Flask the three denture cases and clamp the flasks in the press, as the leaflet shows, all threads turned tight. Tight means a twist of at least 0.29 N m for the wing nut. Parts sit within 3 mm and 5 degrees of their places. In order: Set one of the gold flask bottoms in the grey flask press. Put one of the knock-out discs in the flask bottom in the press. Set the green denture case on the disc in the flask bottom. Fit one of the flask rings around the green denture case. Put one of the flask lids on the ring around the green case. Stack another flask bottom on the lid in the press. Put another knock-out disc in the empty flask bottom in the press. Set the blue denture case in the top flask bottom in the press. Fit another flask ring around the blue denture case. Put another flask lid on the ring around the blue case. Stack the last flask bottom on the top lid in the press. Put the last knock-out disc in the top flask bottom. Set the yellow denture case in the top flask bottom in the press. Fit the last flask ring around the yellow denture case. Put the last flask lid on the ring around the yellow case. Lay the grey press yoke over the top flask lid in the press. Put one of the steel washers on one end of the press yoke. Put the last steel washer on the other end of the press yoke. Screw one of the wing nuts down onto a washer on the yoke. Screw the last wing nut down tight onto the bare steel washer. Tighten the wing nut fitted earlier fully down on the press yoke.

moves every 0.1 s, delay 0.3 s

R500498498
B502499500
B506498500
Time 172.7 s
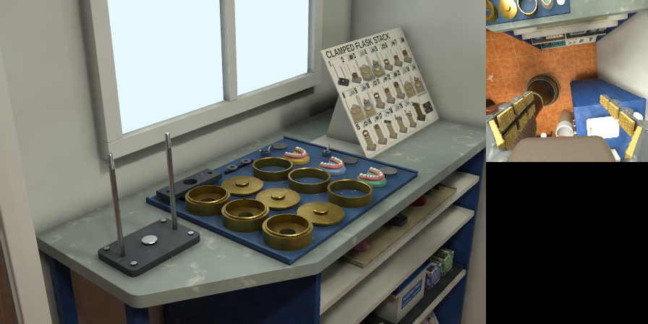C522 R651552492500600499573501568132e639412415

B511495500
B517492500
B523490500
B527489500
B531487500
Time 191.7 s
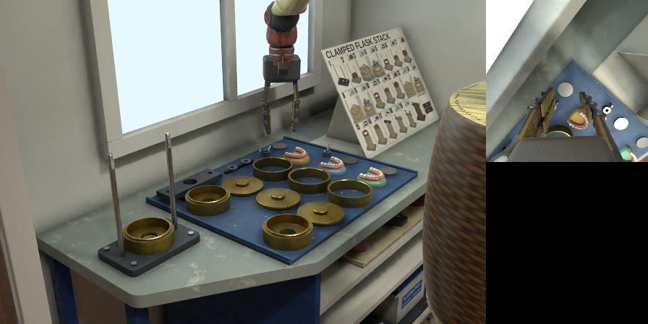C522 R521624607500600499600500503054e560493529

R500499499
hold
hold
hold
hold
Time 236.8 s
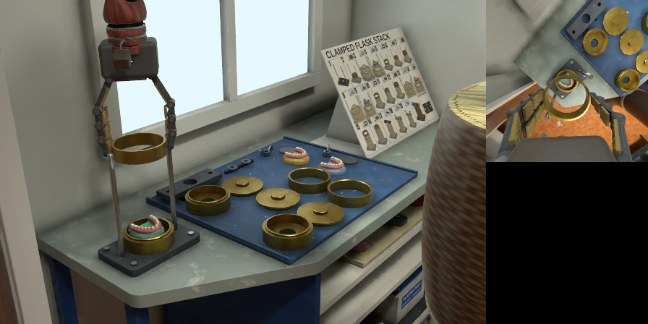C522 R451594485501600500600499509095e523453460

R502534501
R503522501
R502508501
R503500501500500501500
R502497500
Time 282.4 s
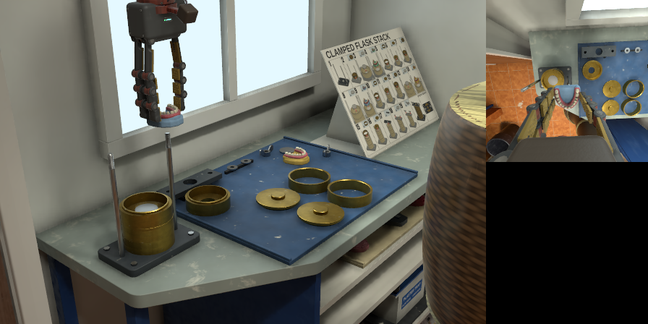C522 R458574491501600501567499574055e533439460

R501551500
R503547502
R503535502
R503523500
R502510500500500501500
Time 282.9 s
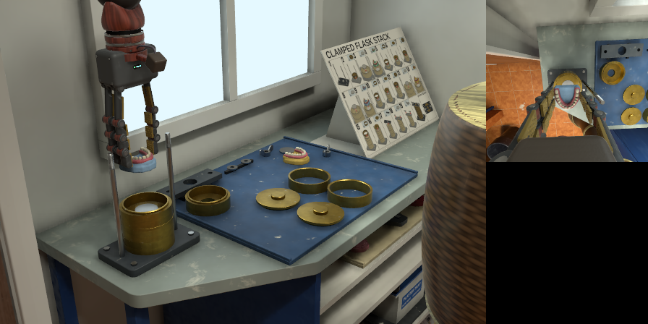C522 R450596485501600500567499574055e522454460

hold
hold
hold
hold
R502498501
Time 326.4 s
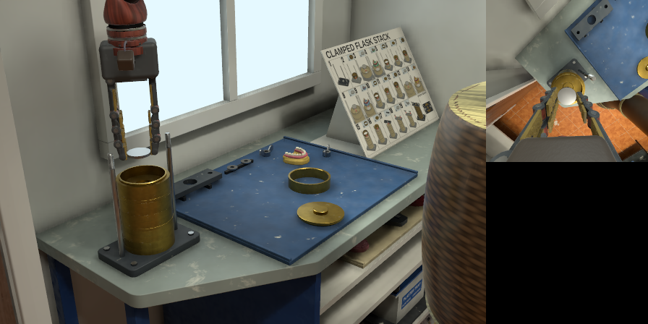C522 R451592484500600500599500516040e525450459

hold
hold
hold
hold
R502498502
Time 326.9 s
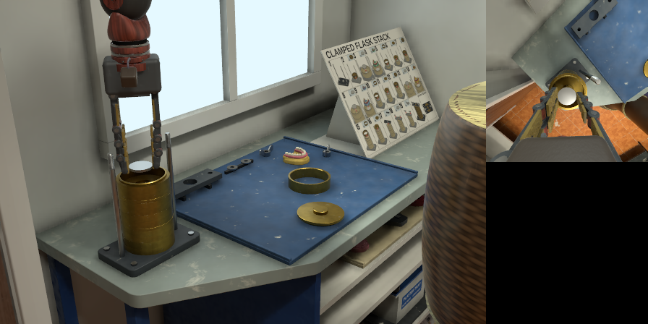C522 R451595484499600500599501516040e524452460

R503497502
hold
hold
R502498500
Re492504503
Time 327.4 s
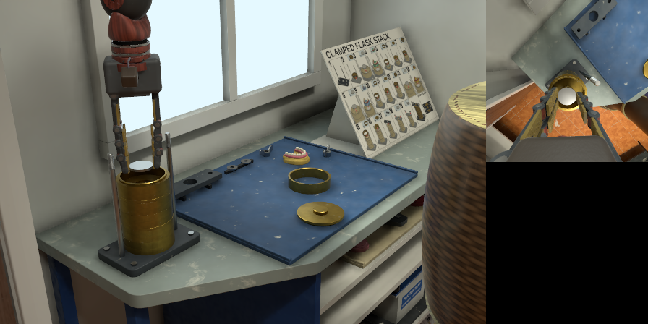C522 R451595485499600500599501516040e524451460

hold
hold
hold
hold
hold
hold
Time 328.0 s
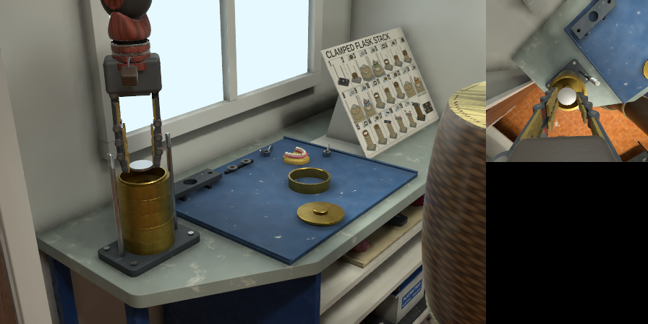C522 R451595485500600500599500516040e524451460

hold
R502498499
hold
hold
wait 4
R502504500
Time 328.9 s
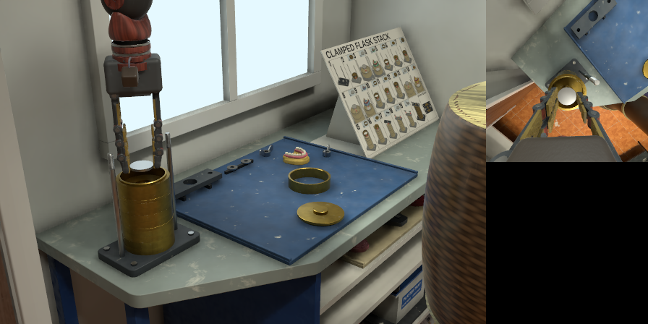C522 R451595485500600500599500516040e524451460

R503511499
R503515499
R501513500
R501509500
R502505500
hold
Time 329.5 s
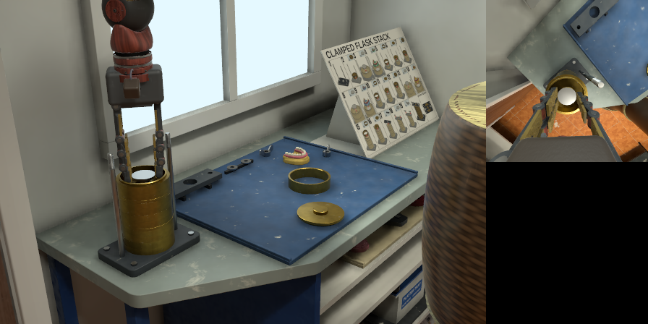C522 R452601485500600500599500516040e522455461

R502499500
hold
hold
R502499500500500500510
R502499500500500500504
hold
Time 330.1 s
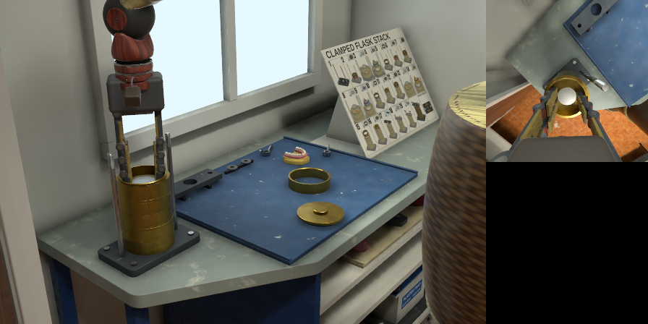C522 R452603485500600500599500516040e521456461

hold
R501494500
R501485500
R501470499
R502456499
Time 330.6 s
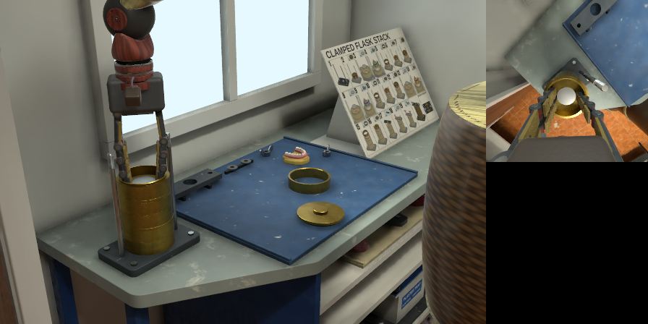C522 R452603485500600500599500516048e521456461

R505450504500499500522
R511452511500498499500
R518464523500497499500
R525480535500495500500
R532494543500494500500
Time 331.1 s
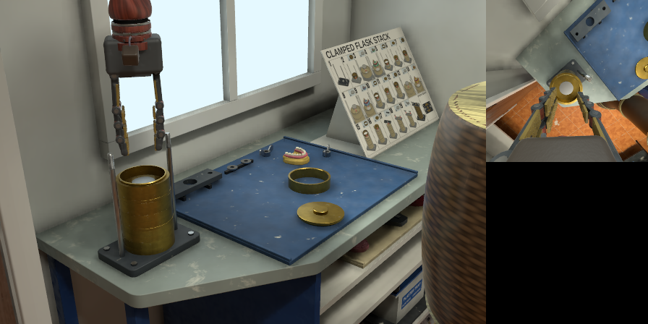C522 R454582487500600500598500517044e530443459

R534499545500493499500
R534503544500492499500
R533508542501492500500
R532514541501492500500
R532518540501492499500
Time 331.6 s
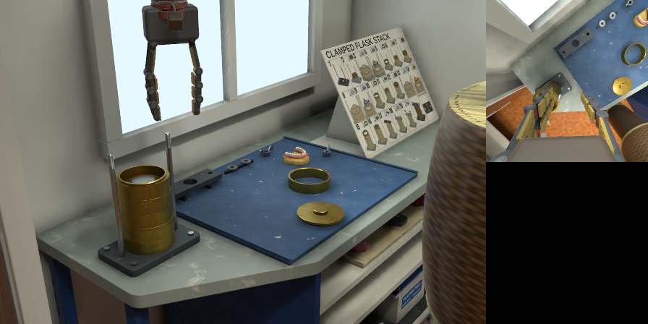C522 R470578508500600499596500529067e539438469

R531521540501491499500
R530522540501491500500
R530522540501491500500
R531521540501492500500
R531521539501492500500
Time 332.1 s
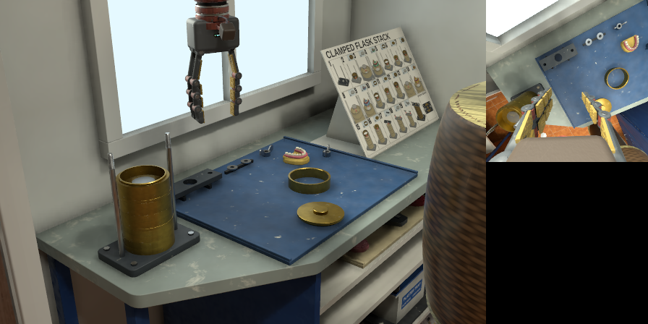C522 R486588529500600499590500544066e544443483

R531521539501491500500
R530521540501491500500
R530521540501492500500
R531522539501492500500
R531522539501492500500
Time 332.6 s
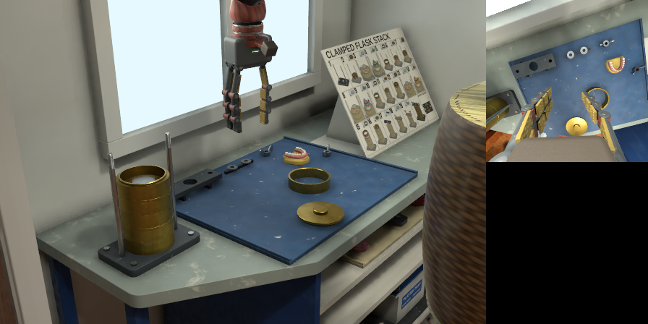C522 R503601550500600499581501558066e550452498

R530521540501492500500
R530521540501493500500
R529522538501493500500
R527522535501494499500
R521520527501496499500
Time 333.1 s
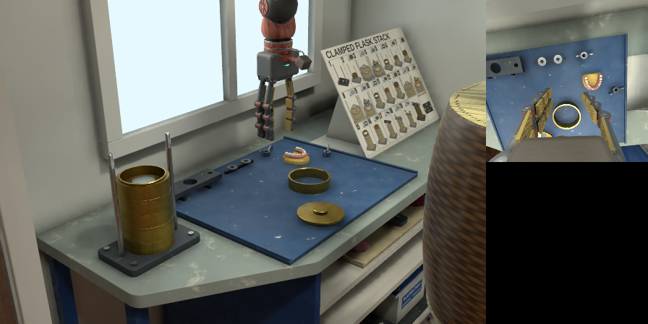C522 R520614572499600499572501569066e557465512

R512517516501498500500
R505511506
R501503500
hold
hold
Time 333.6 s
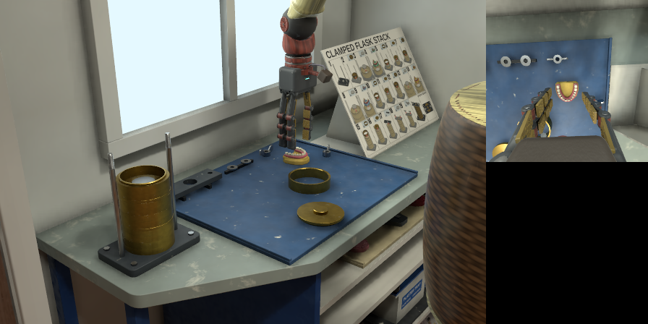C522 R530625584500600499567501574066e562476521

hold
hold
hold
R498498498
hold
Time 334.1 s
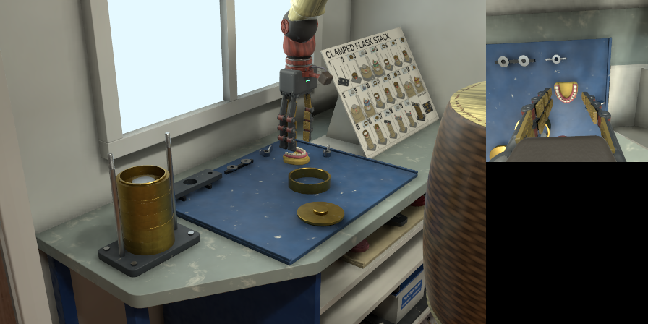C522 R530625584500600500567500574066e562476521

hold
hold
R500506498
R500513498
R500515497
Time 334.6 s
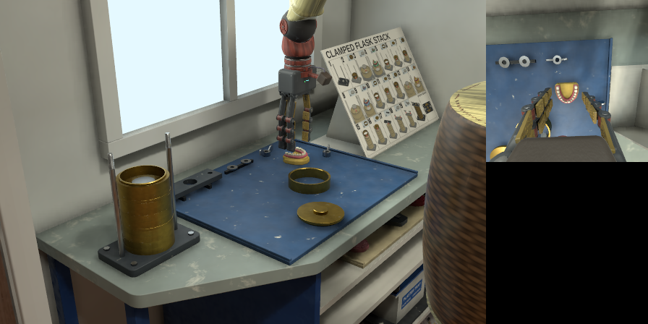C522 R529625584500600500567500574066e562476521

R499510499
R500505498
hold
hold
R501498499501500500460
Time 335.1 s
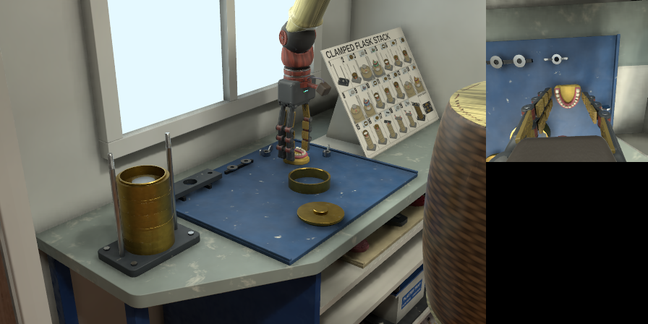C522 R529631584500600499567500574067e561481522

R500498499501500500460
R500498499500500500460
hold
R501499498500500500460
R500498498500500500460
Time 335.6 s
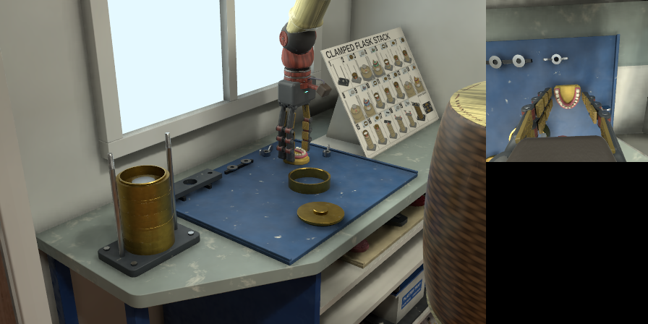C522 R529631584500600500567500574063e561481522

R500499498500500500490
R500499499500500500490
R500497499500500500490
R500490498
R498481496
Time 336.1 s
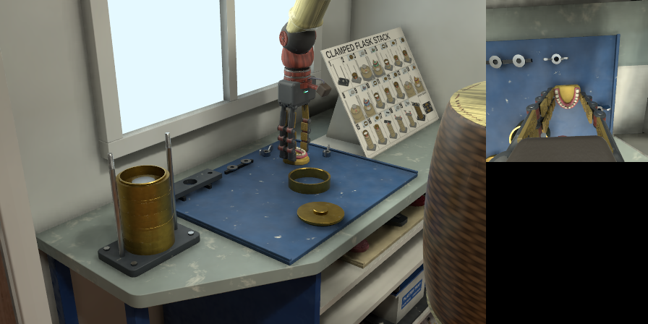C522 R529631584500600500567500574055e561481522

R493469489
R487462480
R479463470
R474469462
R471473460
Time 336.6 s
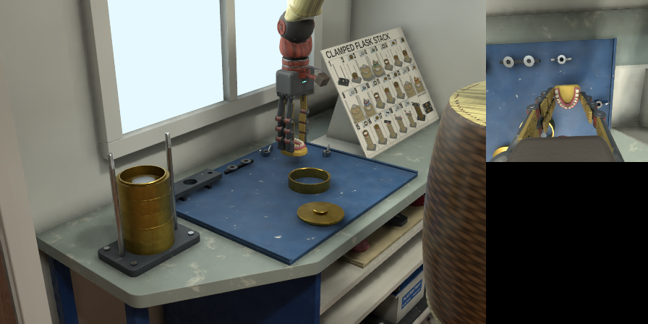C522 R526620580500600500567500574055e560471517

R471474460
R471474460
R472474460
R472473460
R472473460
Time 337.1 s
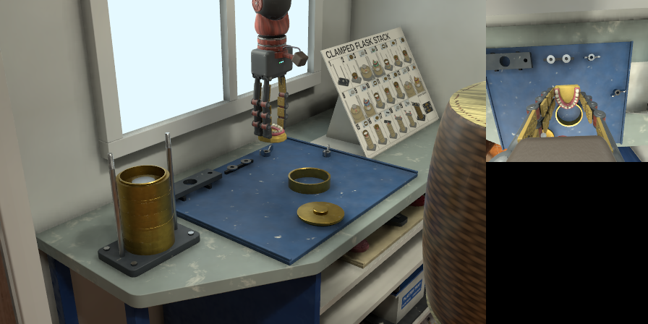C522 R510606560500600501567499574055e552456503

R472473461
R472473461
R472473461
R472473461
R473474461
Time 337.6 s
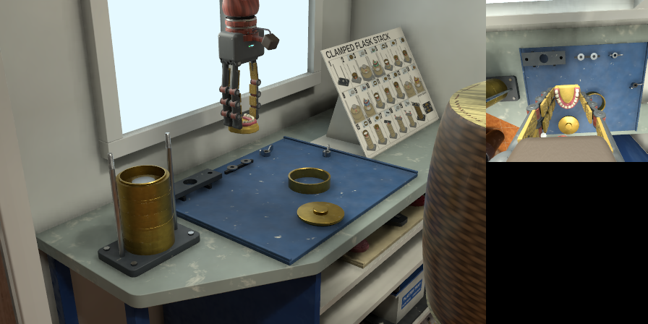C522 R493592539501600501567499574055e547446488

R473474461
R472474460
R472476460
R471481459
R470487458
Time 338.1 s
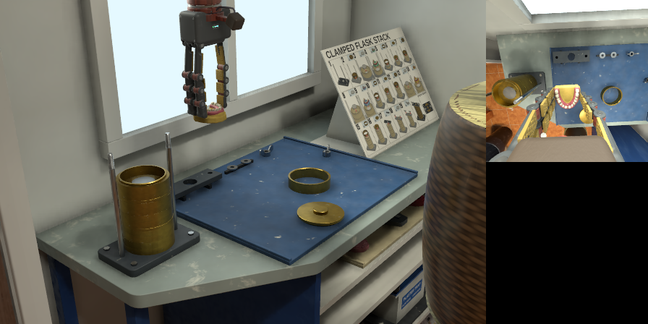C522 R477579518501600501567499574055e542438474

R469494457
R469498457
R471505459
R476514464
R485528477
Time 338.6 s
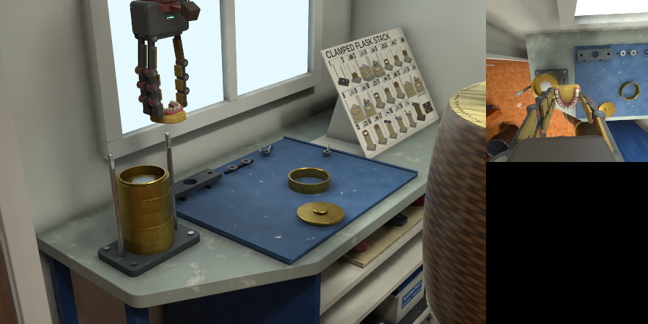C522 R459574495501600501567499574055e535438462

R494538490
R500534498
R502522501
R503509501
R503502500500500501500
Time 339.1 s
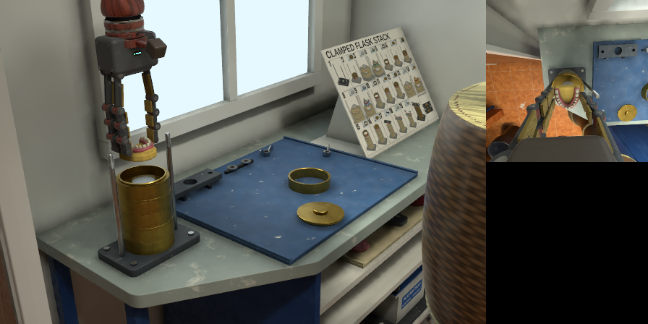C522 R450589485501600500567499574055e525449459

hold
hold
hold
hold
R502497502
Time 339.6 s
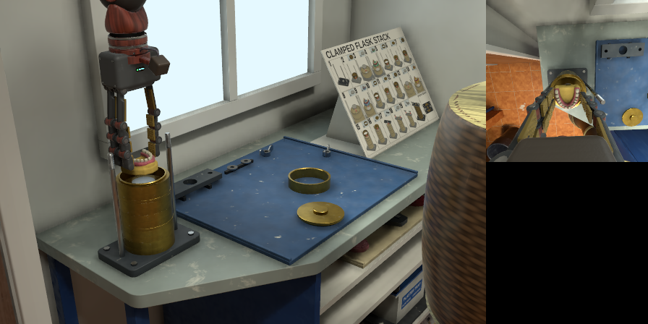C522 R451592485500600500567500574055e525450459

R503497502
hold
R503498500
R502498500
hold
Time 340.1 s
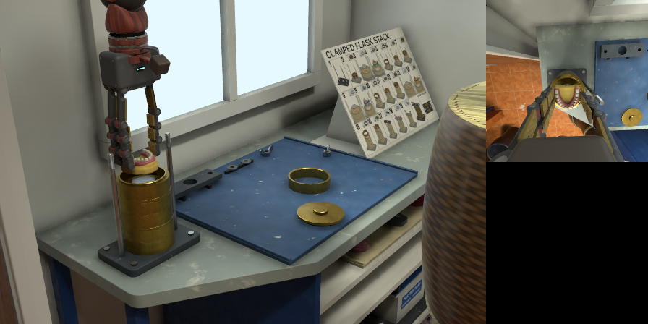C522 R451592485500600500567500574055e525450460

R501500500
R501504500
R501508500500501500500
R501510500
R501508500
R502506500
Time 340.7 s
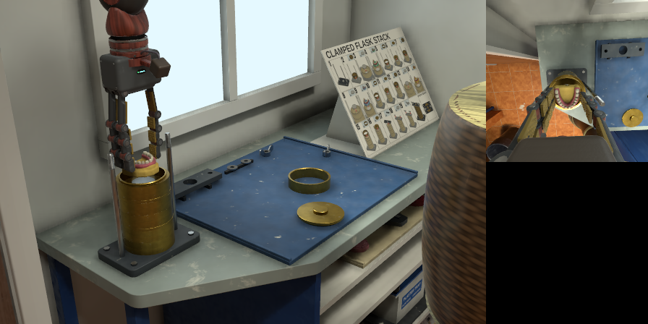C522 R451594485501600500568499574055e524452460

R502503500500500501500
hold
hold
hold
hold
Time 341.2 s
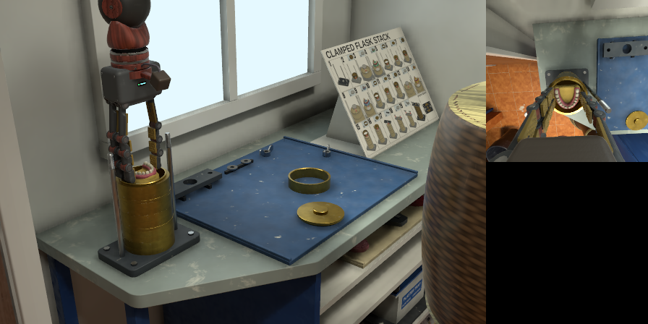C522 R451598485500600500568500573055e523454460

hold
hold
hold
hold
R502497499500500500510
R502497499500500500508
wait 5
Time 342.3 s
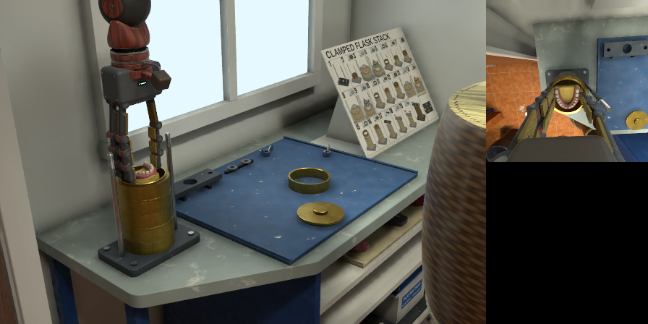C522 R451598485500600500568500573055e523454460

hold
R501495500
R502486500
R502473500500500500540
R503458500500500500540
R507452504500501500540
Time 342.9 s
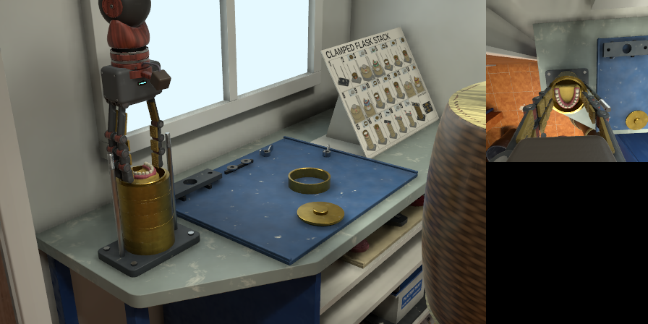C522 R451597485500600500568500573063e523452460

R517456512500504500540
R528468522499506500540
R537483530499507500540
R543496534500508499535
R545503535500509499500
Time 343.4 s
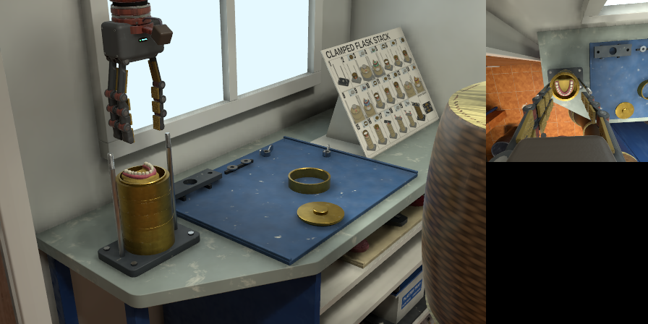C522 R455576488499600501571500571068e534438460

R544508534500509499500
R542515532500509499500
R540523530501509499500
R539528529501510500500
R538530529501510500500
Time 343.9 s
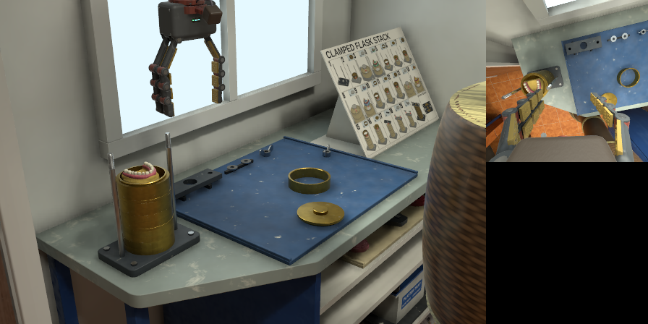C522 R478577506499600499581501559107e545434469

R538531529501510500500
R537531528500510499500
R537530528500509500500
R537530529501509500500
R538530529501509500500
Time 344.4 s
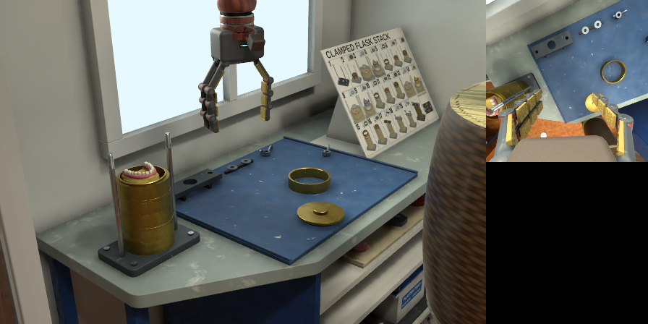C522 R499593521500600499590500543107e549441482

R537529529501509500500
R537530529501509500500
R536530528501508500500
R534530526501507500500
R529528522501505499500
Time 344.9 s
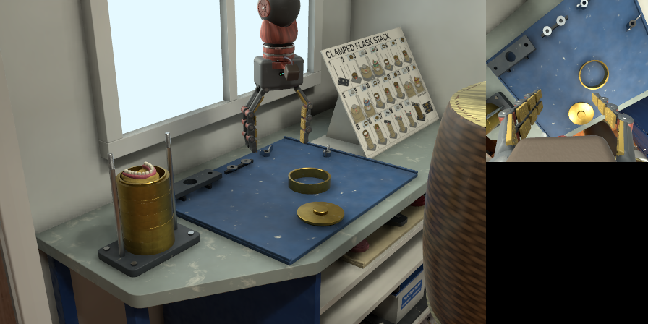C522 R519610536500600499596501527107e555451496

R518523514501503499500
R508515506
R503506501
R500500499501500500500
hold
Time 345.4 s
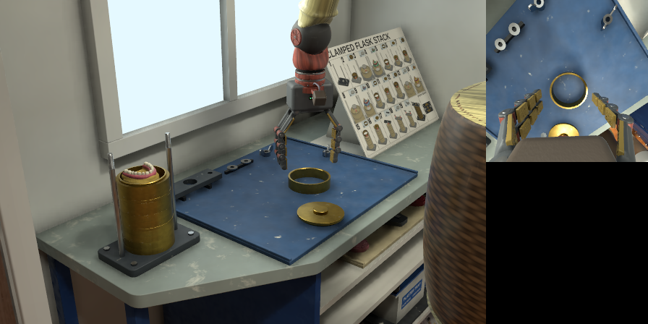C522 R533626547500600499599500517107e559462507

hold
hold
hold
hold
R500499499
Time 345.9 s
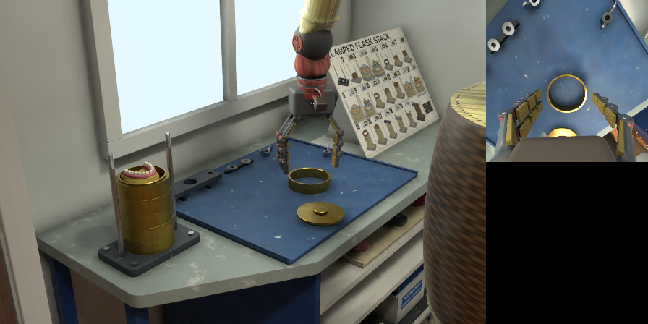C522 R533627547500600500599500517107e559463507

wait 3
R501507499
R501515499
R501517499
R500512500
R501506499
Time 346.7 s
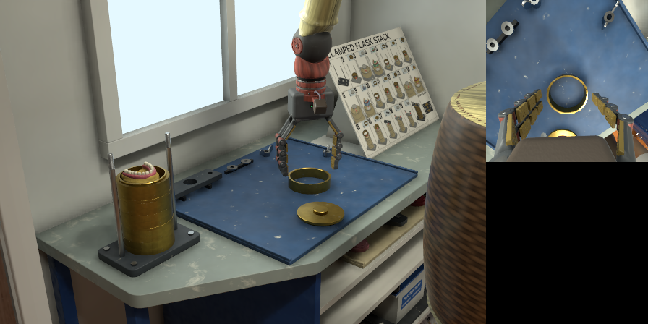C522 R533630547500600500599500517107e558466508

R501501499
hold
R501498499500500501460
R501498499500500501460
R501499499500500500460
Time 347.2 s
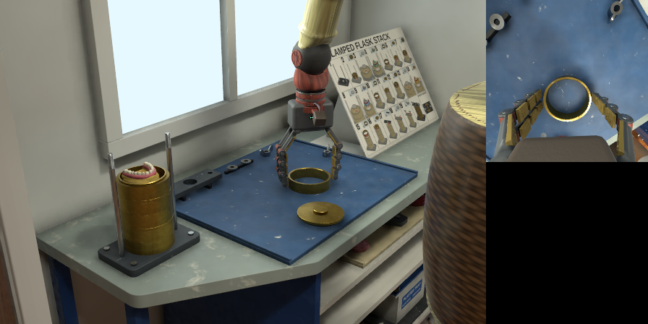C522 R533634547500600500599500517107e557469509

hold
R500498499500500500460
R500498499500500500460
R500498499500500500490
R501498500500500500490
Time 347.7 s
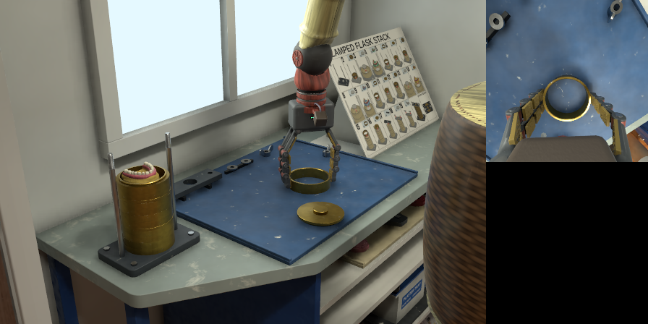C522 R533634547500600500599500516095e557469509

R501497500501500500490
R500490499
R499481498500500500500
R494469494
R488460489
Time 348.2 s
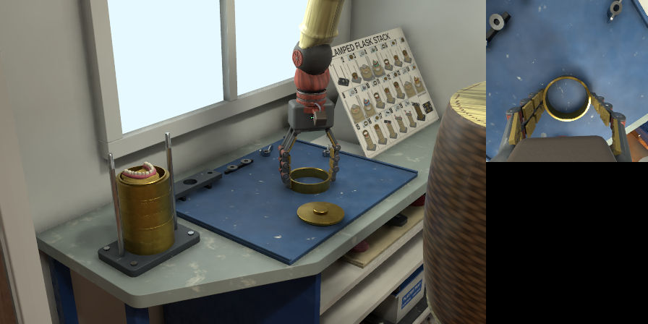C522 R533633547500600500599500517095e558468509

R479458481
R472462475
R468466472
R466467472
R467468473
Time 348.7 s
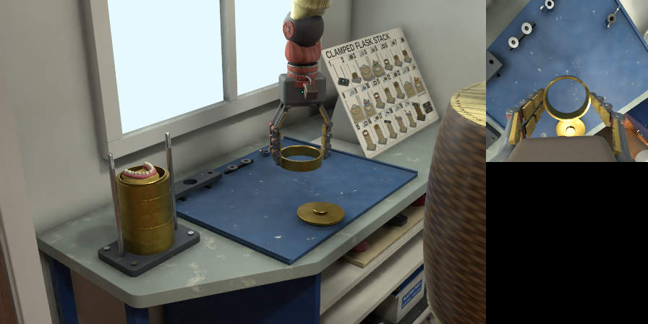C522 R524615540500600501599500516095e556453498

R468468473
R468467472
R468466472
R468467472
R467467473
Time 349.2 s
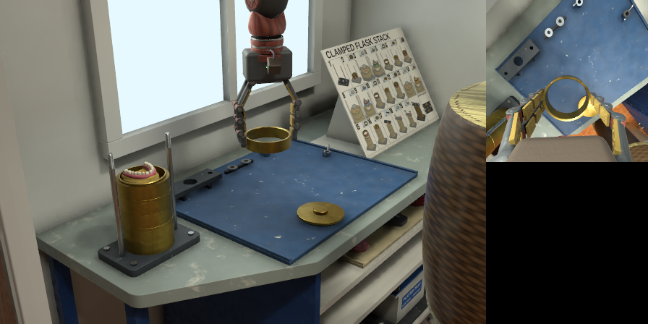C522 R506599526500600501599499516095e550442484

R467467473
R467467473499500501500
R467469472
R466472471
R464480469
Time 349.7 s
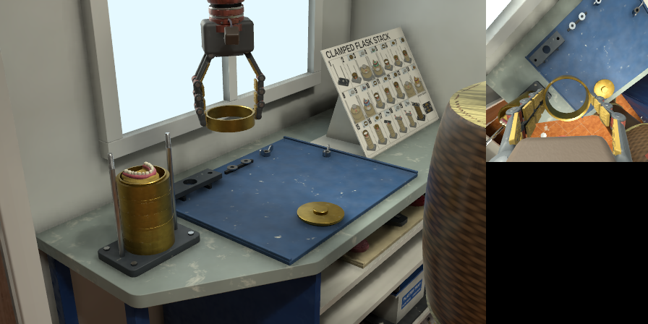C522 R487582511500600501599499516095e547435471

R462487468
R461493468
R461498468
R465507470
R471516474
